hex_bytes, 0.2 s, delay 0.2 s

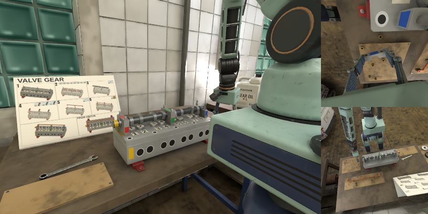R 314 281 725, 14 98 15, -72 0 69, 71. Base. Camera 1159, 1 27 96, 100 -2 0

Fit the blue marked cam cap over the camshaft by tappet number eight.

7328257AF7F09D6A718E5800800800
